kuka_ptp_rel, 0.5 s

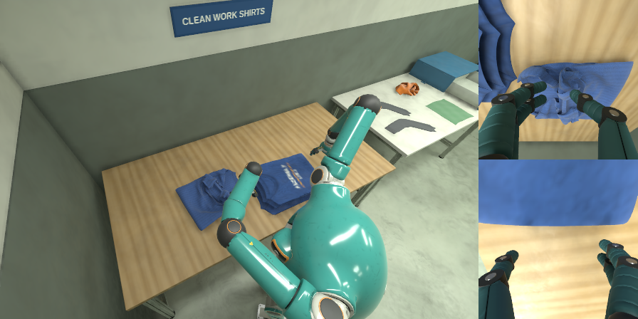R joints 39 142 -116 117 156 -23 -28, -23 -609 88, 1 0 -100, 65 -76 1, 125, tips 0 -72 146, 12 70 146, -12 70 146. L joints 110 0 -81 75 -99 79 151, 377 -229 140, 25 -8 -97, 61 79 9, 35, tips 0 27 146, 12 -26 147, -12 -26 147. Torso joints 475. Base. Camera 254 358 1099, 14 -63 -76, -96 -27 4

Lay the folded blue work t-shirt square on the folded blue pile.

R: PTP_REL {A1 2.95, A2 -6.91, A3 -3.13, A4 1.26, A5 -6.59, A6 7.73, A7 10.44}
L: PTP_REL {A1 -0.17, A2 -0.04, A3 -0.06, A4 -0.07, A5 0.00, A6 -0.09, A7 -0.06}
L: GRIP(35.5)
